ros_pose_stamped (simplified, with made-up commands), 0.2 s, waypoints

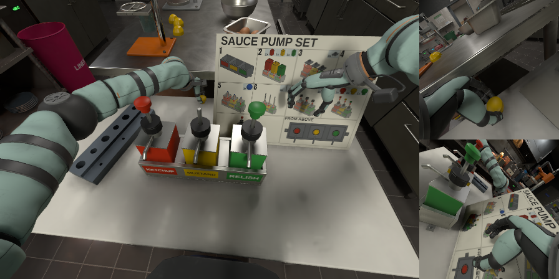R 539 -197 169, 0 1 -100, 49 87 0, 50, tips 12 8 104, 20 70 105, 5 70 105. L 733 104 25, 0 -26 -97, -100 0 0, 26, tips 13 -18 104, 19 -58 105, 5 -56 105. Base. Head 6 41. Camera 190 7 479, 59 8 -80, 10 -100 -2
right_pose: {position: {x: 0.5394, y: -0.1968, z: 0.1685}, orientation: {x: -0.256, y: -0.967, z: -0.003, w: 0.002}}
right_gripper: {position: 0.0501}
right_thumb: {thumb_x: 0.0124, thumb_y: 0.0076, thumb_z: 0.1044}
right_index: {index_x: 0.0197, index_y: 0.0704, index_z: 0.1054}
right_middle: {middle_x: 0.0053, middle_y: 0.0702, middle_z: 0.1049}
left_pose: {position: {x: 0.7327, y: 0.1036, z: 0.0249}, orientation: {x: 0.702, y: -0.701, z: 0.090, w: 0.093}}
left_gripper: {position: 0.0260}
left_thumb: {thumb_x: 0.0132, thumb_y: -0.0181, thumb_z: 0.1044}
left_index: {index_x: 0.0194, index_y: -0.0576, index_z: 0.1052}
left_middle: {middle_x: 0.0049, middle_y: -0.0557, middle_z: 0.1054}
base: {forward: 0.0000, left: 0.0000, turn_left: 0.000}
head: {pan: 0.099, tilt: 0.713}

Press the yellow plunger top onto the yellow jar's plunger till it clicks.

right_pose: {position: {x: 0.5394, y: -0.1973, z: 0.1684}, orientation: {x: -0.256, y: -0.967, z: -0.003, w: 0.002}}
right_gripper: {position: 0.0500}
right_thumb: {thumb_x: 0.0126, thumb_y: 0.0080, thumb_z: 0.1044}
right_index: {index_x: 0.0196, index_y: 0.0703, index_z: 0.1053}
right_middle: {middle_x: 0.0052, middle_y: 0.0700, middle_z: 0.1050}
left_pose: {position: {x: 0.7329, y: 0.1036, z: 0.0257}, orientation: {x: 0.702, y: -0.701, z: 0.090, w: 0.093}}
left_gripper: {position: 0.0115}
left_thumb: {thumb_x: 0.0141, thumb_y: -0.0349, thumb_z: 0.1005}
left_index: {index_x: 0.0185, index_y: -0.0486, index_z: 0.1033}
left_middle: {middle_x: 0.0050, middle_y: -0.0457, middle_z: 0.1025}
base: {forward: 0.0000, left: 0.0002, turn_left: 0.000}
head: {pan: 0.108, tilt: 0.729}
